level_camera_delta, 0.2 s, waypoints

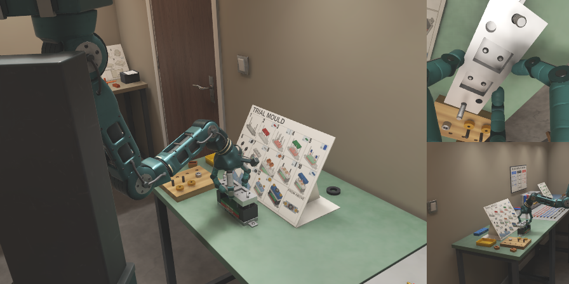R 11 656 1119, 2 100 1, -85 2 -52, 54, tips 0 -53 152, 24 14 149, -23 13 149. Base. Camera 746, -3 39 92, 100 7 0

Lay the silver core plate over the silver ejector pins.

R500504500500500500485t500538490i499480496m508479493 B500500500
